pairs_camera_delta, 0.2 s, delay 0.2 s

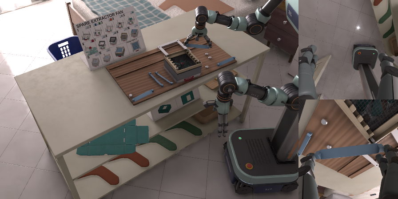R 301 -340 1813, 5 54 84, -97 -17 17, 126, tips 0 -79 144, 12 79 144, -12 69 148. L 313 97 1327, 2 70 71, -5 -71 70, 126, tips 0 75 145, 12 -74 147, -12 -74 147. Base. Camera 1214, -2 -70 -71

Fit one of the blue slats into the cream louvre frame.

R: position x=-86 y=+40 z=-34 rotation rx=-0.4 ry=-19.3 rz=-19.6 grip=-5 thumb thumb_x=+0 thumb_y=+7 thumb_z=+3 index index_x=+0 index_y=-11 index_z=+4 middle middle_x=+0 middle_y=+1 middle_z=-1 | L: position x=+0 y=+0 z=+0 | base forward=+0 left=+0 turn_left=+0.0
